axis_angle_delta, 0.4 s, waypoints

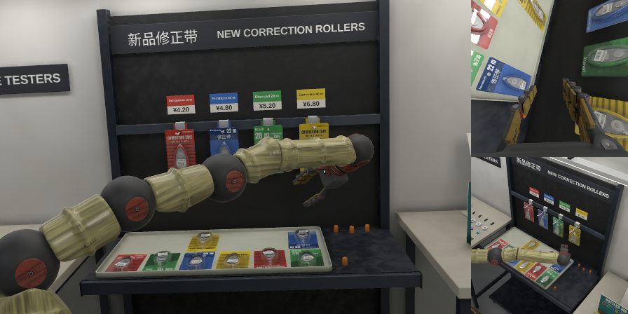R 758 -515 160, 65 52 -56, 49 28 83, 61. Base. Camera -862 -551 566, 97 15 -18, 14 -99 -5

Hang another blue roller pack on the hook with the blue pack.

position: 0.5 0.5 -2.4; rotation: -0.82 0.06 0.57 38.2
base: 0.0 0.1 0.0
